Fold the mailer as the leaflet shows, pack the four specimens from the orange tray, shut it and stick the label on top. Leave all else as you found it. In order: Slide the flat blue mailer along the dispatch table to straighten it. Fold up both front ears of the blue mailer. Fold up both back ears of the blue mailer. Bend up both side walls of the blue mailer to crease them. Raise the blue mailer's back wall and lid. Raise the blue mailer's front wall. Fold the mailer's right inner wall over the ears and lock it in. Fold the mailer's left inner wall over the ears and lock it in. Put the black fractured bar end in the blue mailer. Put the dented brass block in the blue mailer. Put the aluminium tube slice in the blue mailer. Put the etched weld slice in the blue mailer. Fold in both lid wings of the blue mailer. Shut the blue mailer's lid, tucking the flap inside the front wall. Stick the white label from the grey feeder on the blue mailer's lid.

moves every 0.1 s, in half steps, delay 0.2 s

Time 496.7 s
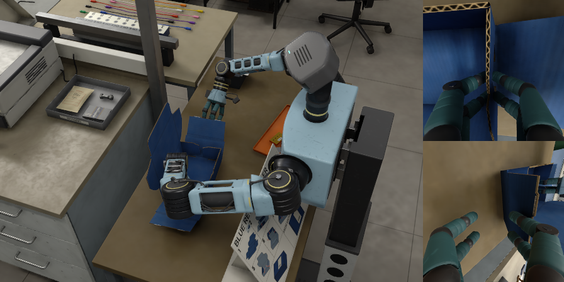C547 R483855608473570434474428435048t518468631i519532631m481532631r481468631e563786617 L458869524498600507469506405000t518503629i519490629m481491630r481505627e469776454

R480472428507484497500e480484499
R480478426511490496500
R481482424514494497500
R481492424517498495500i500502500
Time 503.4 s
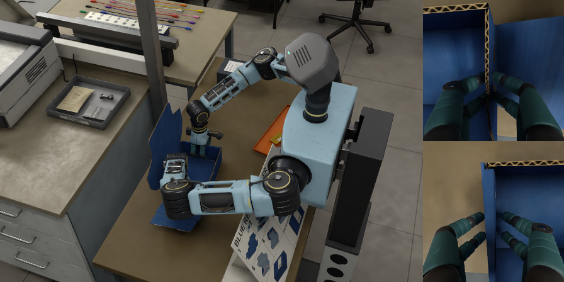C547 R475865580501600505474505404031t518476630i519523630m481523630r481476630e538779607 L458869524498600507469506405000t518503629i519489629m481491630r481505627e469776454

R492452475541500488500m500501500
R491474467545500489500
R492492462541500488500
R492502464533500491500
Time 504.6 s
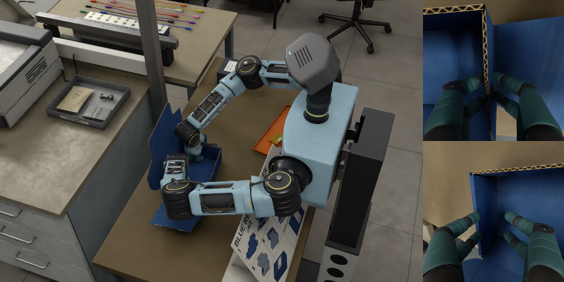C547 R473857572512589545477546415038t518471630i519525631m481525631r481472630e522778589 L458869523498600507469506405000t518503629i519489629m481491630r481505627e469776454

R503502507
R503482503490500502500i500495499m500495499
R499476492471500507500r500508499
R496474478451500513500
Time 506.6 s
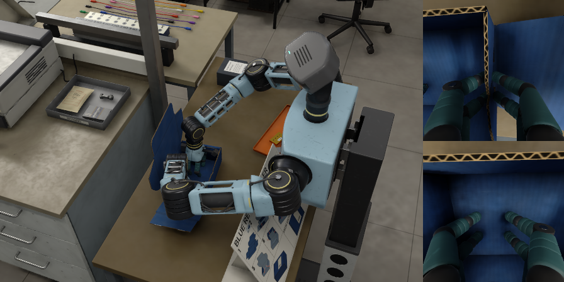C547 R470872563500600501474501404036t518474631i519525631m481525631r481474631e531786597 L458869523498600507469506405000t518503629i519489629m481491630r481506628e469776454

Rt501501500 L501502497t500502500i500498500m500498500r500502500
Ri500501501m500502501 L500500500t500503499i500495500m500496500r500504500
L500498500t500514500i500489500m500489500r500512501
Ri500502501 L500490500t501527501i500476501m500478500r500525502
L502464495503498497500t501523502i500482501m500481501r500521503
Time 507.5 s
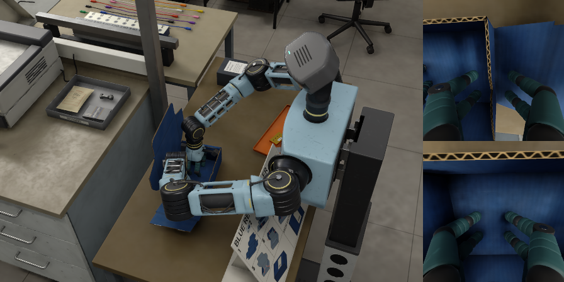C547 R470872563500600500474500403035t519474631i519525631m481525631r481474631e531786597 L459863522500600509471509405046t519530631i519468631m481469631r481530631e468772448

L481450409524496490500i500499500
L470476374529498491500
Ri500502501 L463492356532500489500
L463506356535500491500
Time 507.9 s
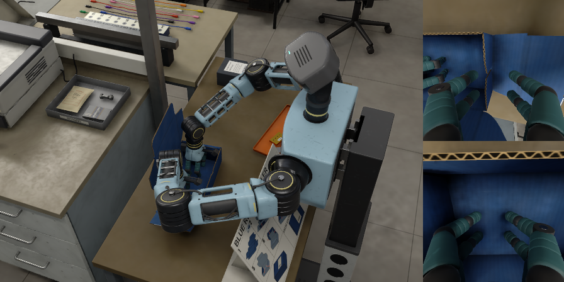C547 R470872563500600500474500403035t519474631i519526631m481525631r481474631e531786597 L457850513505598521475522406047t519532631i519468631m481468631r481532631e469767428

Ri500503501m500504500 L465520363535500491500e571512380
L468532371537500490500e567516407
Rt499501500 L471540382535500491500e555516433
Rr500501500 L478532416526500496500
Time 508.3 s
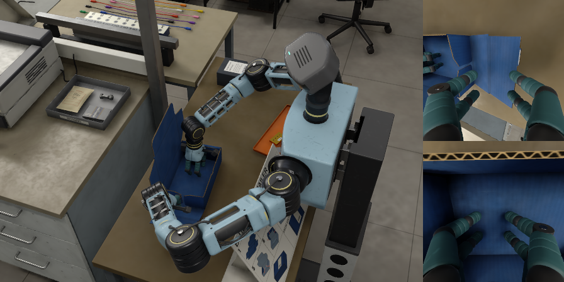C547 R470872563500600500474500403035t519474631i519525631m481526631r481474631e531786597 L450852487512590543477545413048t519532631i519468631m481468631r481532631e481769405

Rm500502501r500501500 L487518456514500499500
R503510501500500500500i500504501r500501500
L500502500
Rm500501501
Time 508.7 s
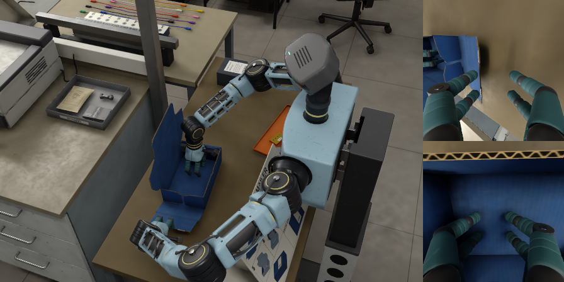C547 R470872563500600501474501403035t518474631i519525631m481527631r481474631e531786597 L447856476514583553479555419048t519532631i519468631m481468631r481532631e486771400

hold
Ri500504501
hold
Rt500501500m500500501 L502500506
Ri500505501
hold
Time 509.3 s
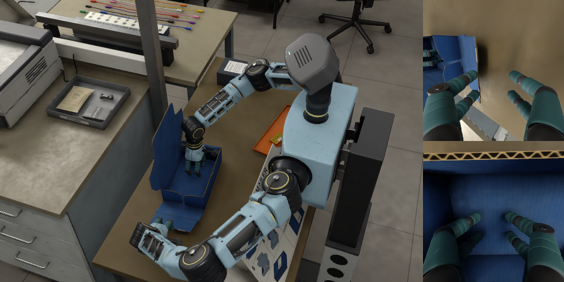C547 R470872563500600500474500403035t518474631i519525631m481527631r481474631e531786597 L447856476514583553479555419048t519532631i519468631m481468631r481532631e486771400

Rm500499500
hold
hold
Rt501500501 L503522503506500498500
Rm500498501 L503542503514500497500
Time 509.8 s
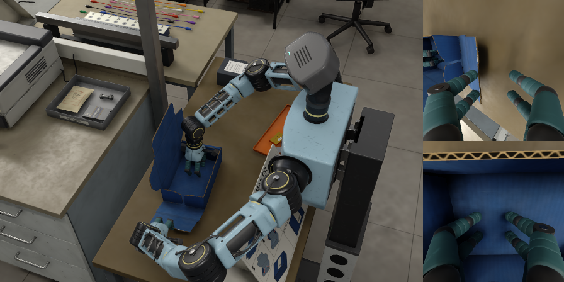C547 R470872563500600500474500403035t518474631i519526631m481527631r481474631e531786597 L448856477514583553478555419048t519532631i519468631m481468631r481532631e486771400

Rr500500501 L504558505519498495500
L505556507521498494500
Rm500498500r500499500 L509528522516498496500
Rt500501500i500503501 L512494541510500498500
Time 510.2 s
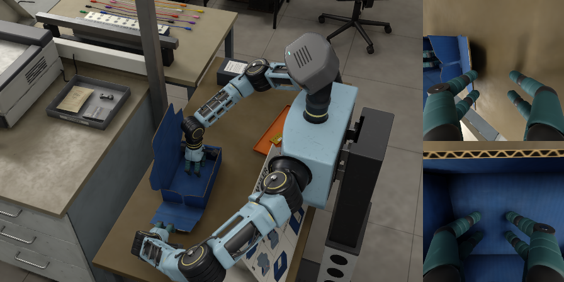C547 R470872563500600500474500403038t519474632i519528631m481526632r481474632e531786597 L448865478517577562481564426048t519532631i519468631m481468631r481532631e485776402

Ri500502501 L514468552510500498500
L515458559514500497500
L515458561514500497500
Ri500501501 L516462562510500498500e486494514
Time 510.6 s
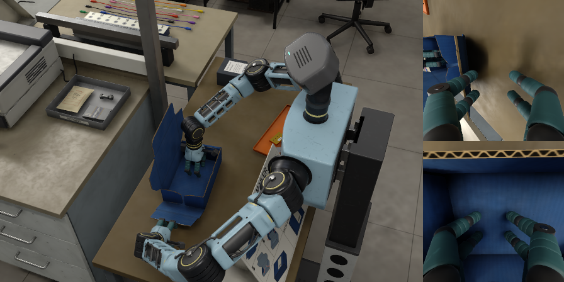C547 R470872563500600500474500403038t519474631i519528631m481526631r481474631e531786597 L450861485518573566482569429048t519532631i519468631m481468631r481532631e484778403

L517466566
L518468568
L518468568
Rt500502499i500500501 L518466568496500501500
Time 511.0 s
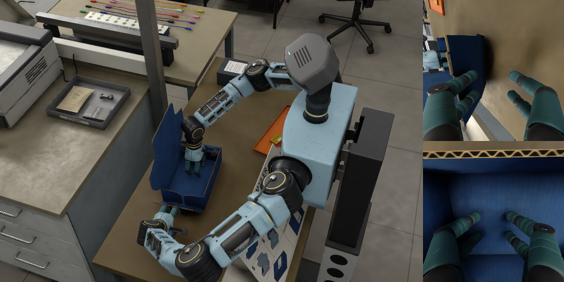C547 R470872563500600500474500403038t519473631i519527632m481526631r481473631e531786597 L453855495518570569482572432048t519532631i519468631m481468631r481532631e482777406

Ri500500501m500499499 L518468568494500502500i500500501
Ri500499500 L519472570490500502500
Rt499500500r500501500 L520480572488500503500e464476551
Rt500499500m500501500 L520486574484500504500
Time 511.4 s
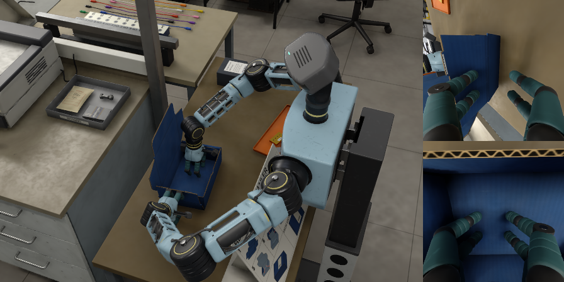C547 R470872563500600500474500403035t519475631i519527631m481525631r481473631e531786597 L456850507518572567482570430047t519532631i519469631m481468631r481532631e478775411

L520498574479500506500i500499500
L520510572474500506500
L517524564471500507500i500498500
L515532554467500509500
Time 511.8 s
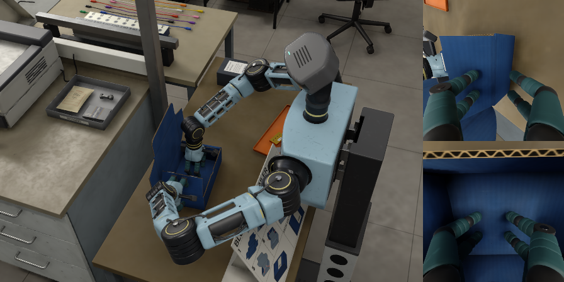C547 R470872563500600500474500403036t519474631i519527631m481526631r481473631e531786597 L459850520516581557480559422045t519532631i519470631m481469631r481532631e472770422

Rr500502500 L512530541459500512500m500498500
L508528527455500511500i500496500m500497500e481466604
Ri500499500 L504536516465500509500
Ri500498501 L500544506479500506500
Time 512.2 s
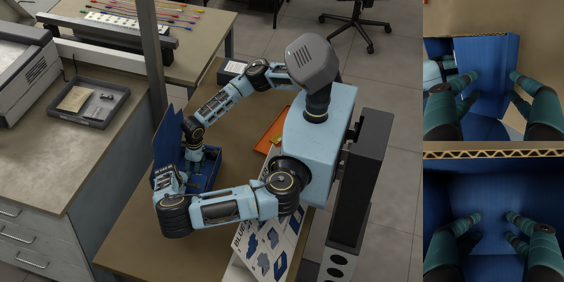C547 R470872563500600500474500403036t519474631i519527631m481526631r481473631e531786597 L461855525511591541477542412047t519532631i519468631m481468631r481532631e467765439

Rt500499501 L501536502
Rr500501501 L500522500
L500508500498500501500m500499501
Ri500497500 Li500501500m500500501
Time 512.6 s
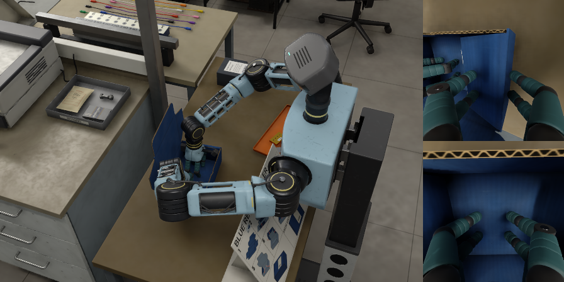C547 R470872563500600500474500403037t519474631i519527631m481526631r481474631e531787598 L461861526509594532476534409049t519532631i519466631m481467631r481532631e467766445

L501502502
hold
Ri500496500 L502510499502500499500t500495500i500499500r500495500
L502524499506498500500
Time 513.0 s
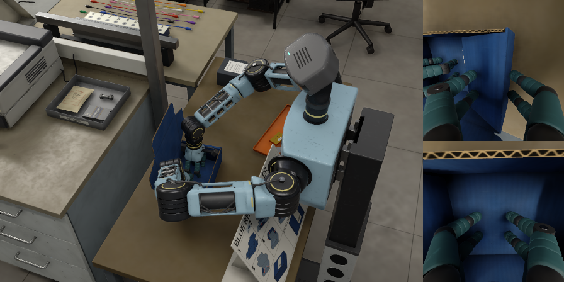C547 R470872563500600500474500403037t519474631i519527631m481526631r481474631e531787598 L461861526509594532476533409049t519532631i519467631m481467631r481532631e467766446

L501530497t500495500i500499500
L501528497496500501500t500499500i500502500m500502500r500499500
Ri500496500 L502520499486500503500t500495499i500511499m500511498r500493499
Rr500502500 L502512499478500504500t500496499r500493499
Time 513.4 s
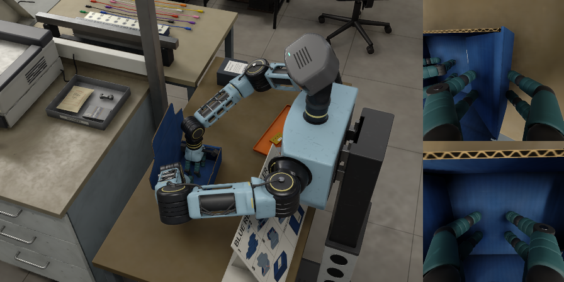C547 R470872563500600500474500403037t519474631i519527631m481526631r481474631e531787598 L461864525509594534477535409046t519528631i519466631m481467631r481528631e467769445

Rt499499500 L502508499472500507500t500495499r500492499
Ri500495499 L501504497466500507500t500496499i500505499m500506499
L501502497464500508500t500496499i500505499m500506499r500493498
Rt500499500 L501500497467500509500t500493499i500508499m500509499r500491498
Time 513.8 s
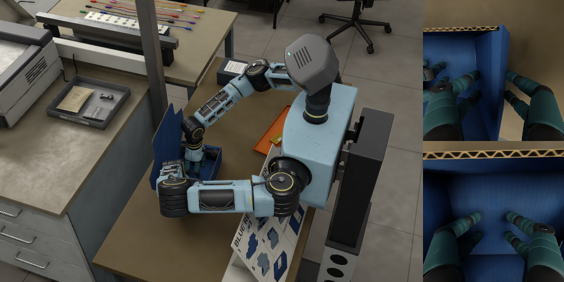C547 R470872563500600500474500403037t518474631i519527631m481526631r481474631e531787598 L461866525506598521475521405034t519524630i519474630m481474630r481523630e467767452

Rr500501500 L501500497477500507500i500511498m500511498r500490497e506504536
Ri500496500 L500500496t500493499i500512497m500512497r500489497
L500500494t500492499i500512497m500513497r500488497
L500500494504500499500t500492498i500511497m500513497r500487496
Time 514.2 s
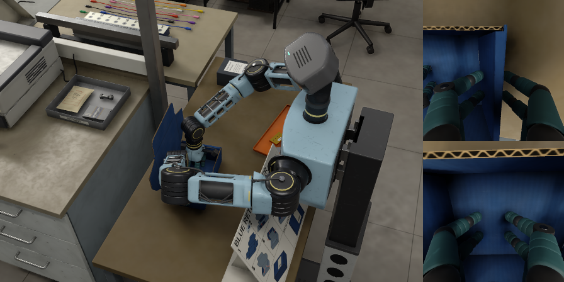C547 R470872563500600500474500404034t518474631i519525631m481526631r481475631e531786597 L461866524502600505475506403021t519518629i519481629m481481629r481517629e468767459

L500502494510500498500t500492498i500511497m500513497r500486496
L500502494516500496500t500492497i500513496m500514495r500486495
Ri500498501 L500504494516500496500t500492497i500514495m500515494r500485494
Rt501498501 L498504494512500497500t500491497i500516494m500517493r500485494
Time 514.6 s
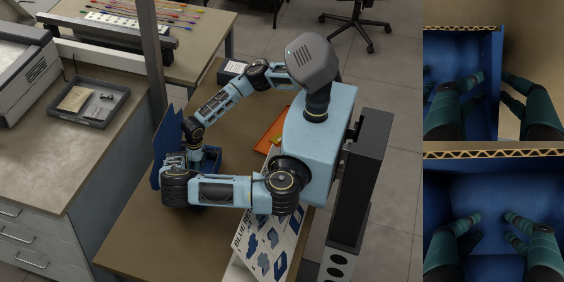C547 R470872563500600500474500404034t518474631i519525631m481526631r481474631e531786597 L460866523503599510475510404017t519515629i519481630m481481630r481515629e468767455

Lt500491497i500517493m500519492r500484493
L499502498i500519493m500520492r500484493
Ri500499500 Lt500491496i500520491m500522490r500483492
Lt500490496i500521491m500523490r500482492
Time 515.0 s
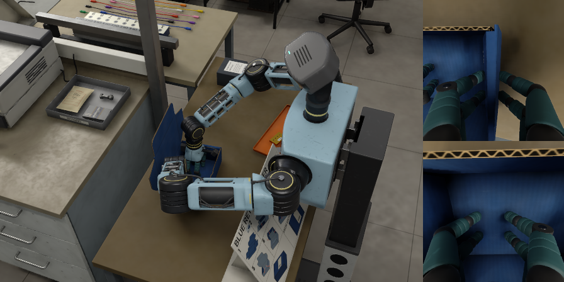C547 R470872563500600500474500404035t519474631i519525631m481526631r481474631e531786597 L460866523504599515475516404016t519514629i519481630m481481630r481514629e467768452

Lt500489495i500522490m500524489r500481491
Rr500500499 Li500524489m500525488r500480490
Rr500500499 Lt500488494i500525488m500526487r500479489
Ri500499500r500499500 Lt500487495i500526488m500527487r500478489
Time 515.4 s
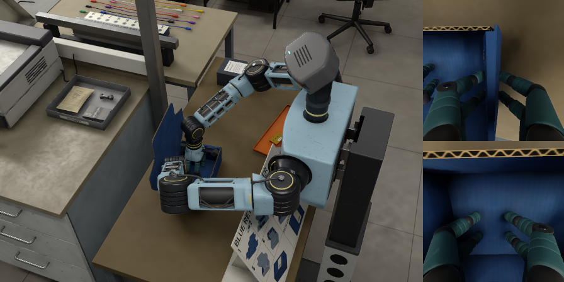C547 R470872563500600500474500403035t519474631i519525631m481526631r481475631e531786597 L460866523504599515475516404016t519513628i519482630m481482630r481513629e467768452

Rt500499500i500500501r500499500 Lt500487494i500527487m500528486r500477488
Ri500501500 Lt500486494i500528486m500529485r500476487
Lt500485493m500529484r500475486
Lt500485493m500527485r500474485
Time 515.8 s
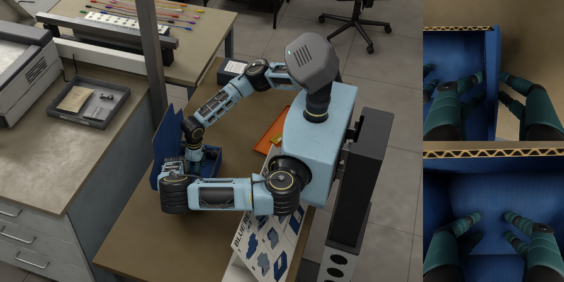C547 R470872563500600500474500403035t519474631i519525631m481526631r481474631e531786597 L460867523504599515475516404012t519513628i519485629m481485629r481513629e467768452

Lt500486493i500520489m500521488r500475485
Lt500486493m500521488r500475485
Ri500502501m500501501r500500501 Lt500485493i500520488m500522487r500474484
R506486500t499500501
R508456499 Li500521488
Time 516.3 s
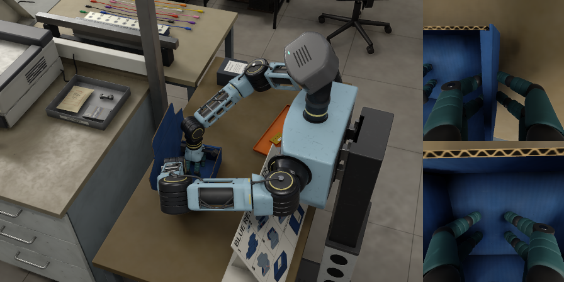C547 R470872563500600500474500404035t519473631i519525631m481526631r481474631e531786597 L460867522504599515475515404003t519510627i519490627m481490627r481510627e467768452

R507426497
R507408497t500501500e504454526
R509404496 L506496498
R507406497
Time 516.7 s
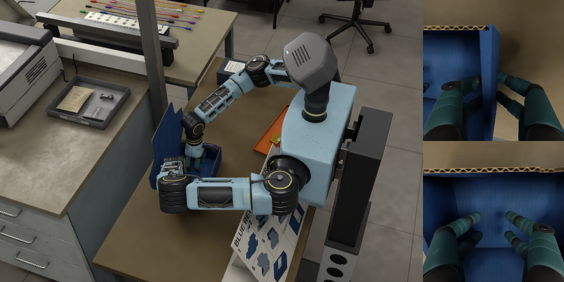C547 R471863563500600500474500403037t518473632i519526631m481527631r481474632e532782601 L460867523504599515475515404003t519510627i519490627m481490627r481509627e467768452

R507430497
R504460499
hold
hold
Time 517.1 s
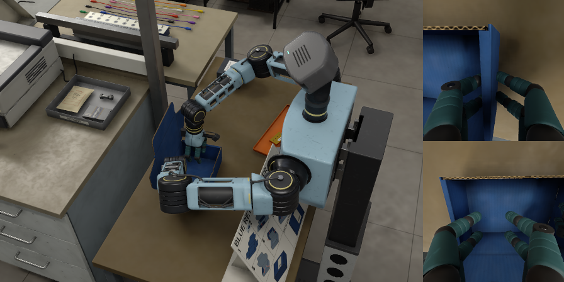C547 R472850563500600500474500403036t518474632i519526632m481527632r481474632e533776604 L460867523504599515475515404003t519510627i519490627m481490627r481509627e467768452

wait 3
L501498497
R503500501 L502496495
hold
hold
